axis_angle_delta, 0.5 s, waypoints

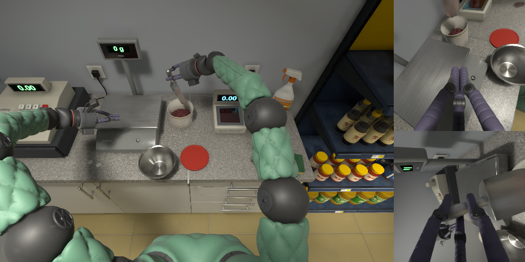R 783 115 1191, 34 78 -52, 36 -63 -69, 29. L 606 339 1111, 45 -72 -53, -74 -63 22, 2. Camera 50 2 1783, 59 0 -81, -1 -100 0

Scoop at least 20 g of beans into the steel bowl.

right position: 1.2 -4.3 -6.3; rotation: 0.92 0.27 -0.30 12.2; gripper: 0.0
left position: 0.0 -0.1 0.0; gripper: 0.0
